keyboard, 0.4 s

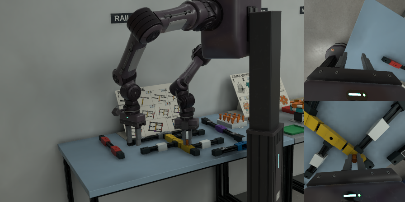R 142 555 1575, 0 100 0, 94 0 -33, 15. L -99 451 1326, 0 100 0, -70 0 72, 44. Base. Camera 602, -1 21 98, 100 6 0

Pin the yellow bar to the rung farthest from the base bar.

R> z15
